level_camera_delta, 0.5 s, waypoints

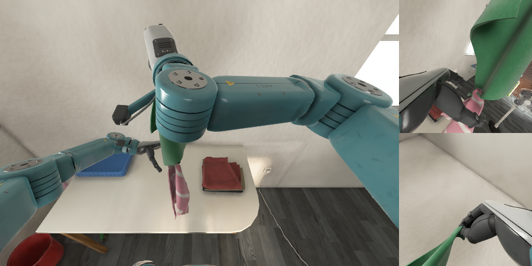R -89 110 364, -21 53 82, -14 -85 51, 0, tips 15 46 121, 22 55 126, 6 54 124. L -126 496 377, 70 42 -58, -64 0 -77, 84, tips 15 2 125, 21 -96 126, 4 -98 125. Base. Head 0 42. Camera 1011, 0 67 74, 100 0 0

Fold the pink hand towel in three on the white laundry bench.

R500500500t506529482i498475486m499490494 L521521483500500500496t500497501i500502500m500503500 B500500500
